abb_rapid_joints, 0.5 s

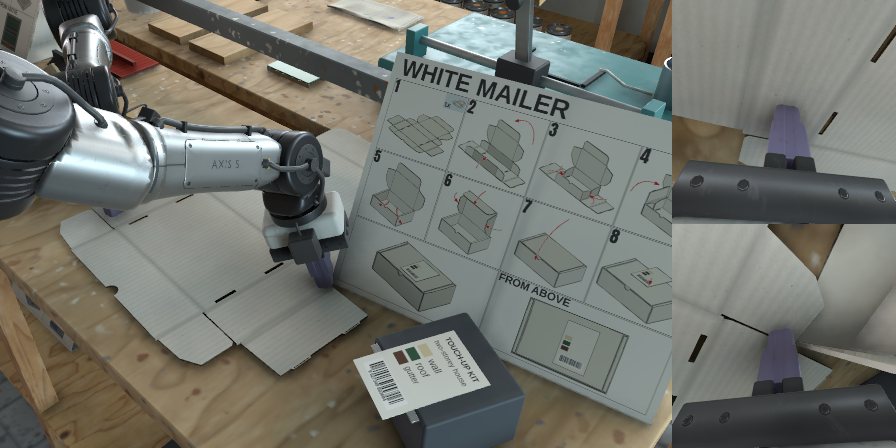R joints 58 21 -99 73 50 -55 -30, 557 -104 20, 26 3 -96, 96 12 26, 0. L joints 4 15 -63 110 9 -96 123, 233 10 15, 4 -2 -100, 85 -52 4, 0. Torso joints 543. Base. Camera 660 -738 604, -11 78 -62, 99 13 0
T_ROB_R: MoveAbsJ [58.2,21.2,-99.0,72.5,50.4,-54.6,-29.5], vmax, fine, tool0;
T_ROB_R: g_MoveTo 0.0;
T_ROB_L: MoveAbsJ [4.3,15.2,-62.8,109.5,9.3,-95.9,123.3], vmax, fine, tool0;
T_ROB_L: g_MoveTo 0.0;
Set_torso [542.9];
Set_base [0.0,0.0,0.0];

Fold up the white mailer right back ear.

T_ROB_R: MoveAbsJ [58.7,16.8,-97.7,64.5,53.8,-53.5,-34.2], vmax, fine, tool0;
T_ROB_L: MoveAbsJ [4.2,15.3,-62.9,108.8,9.4,-95.1,123.1], vmax, fine, tool0;
T_ROB_L: g_MoveTo 1.0;
Set_base [0.1,-0.1,0.0];
